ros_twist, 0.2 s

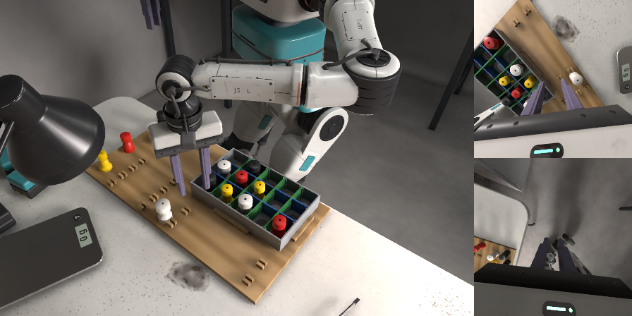R 319 -269 211, 0 0 -100, -84 -54 0, 24. L 464 327 104, -1 0 -100, 99 -16 -1, 42. Base. Camera 637 828 669, -36 -64 -68, -87 49 -1

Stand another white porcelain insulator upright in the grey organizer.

right_twist: {linear: {x: 0.000, y: 0.000, z: 0.000}, angular: {x: 0.00, y: 0.00, z: 0.00}}
right_gripper: {position: 0.024}
left_twist: {linear: {x: 0.199, y: -0.059, z: -0.019}, angular: {x: 0.00, y: 0.00, z: 0.37}}
left_gripper: {position: 0.042}
cmd_vel: {linear: {x: 0.000, y: 0.000}, angular: {z: 0.00}}
